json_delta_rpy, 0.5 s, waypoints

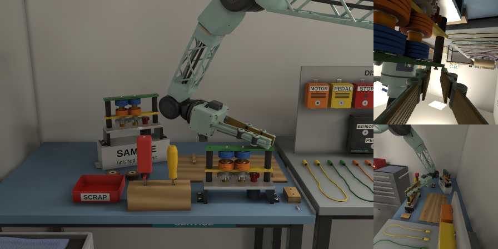R 653 64 166, -84 -49 -22, 51 -86 0, 24. Camera -236 840 563, 84 -47 -29, -49 -87 0

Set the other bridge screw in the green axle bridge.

{"arm": {"position": {"x": 0.0, "y": -1.0, "z": 14.5}, "rotation": {"roll": 7.1, "pitch": -0.7, "yaw": 6.0}}}
